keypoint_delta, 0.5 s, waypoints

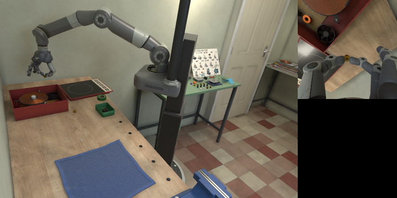R -621 611 1368, -4 100 1, -97 -4 26, 11, tips 0 -19 158, 30 95 176, 0 15 160, -30 99 175. Base. Camera 1615, 5 46 89, 99 -12 0

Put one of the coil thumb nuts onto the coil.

R505514397492499501514500500t500507496i500500500m500490495r500500500 B500500500
